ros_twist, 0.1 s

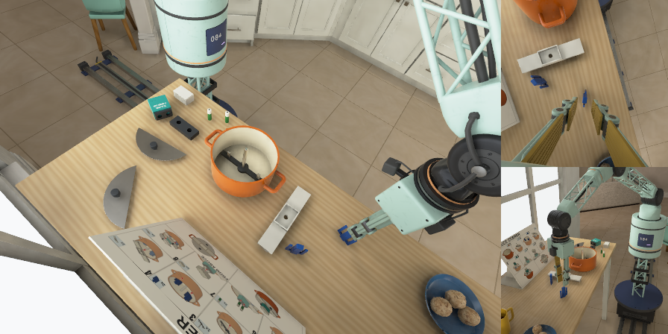R 969 -380 977, 0 0 -100, 42 91 0, 38. Base. Camera 794 -729 1539, -23 45 -86, 78 61 12

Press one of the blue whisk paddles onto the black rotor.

twist: {linear: {x: -0.004, y: -0.002, z: -0.120}, angular: {x: 0.00, y: 0.00, z: 0.00}}
gripper: {position: 0.038}
cmd_vel: {linear: {x: 0.000, y: 0.000}, angular: {z: 0.00}}
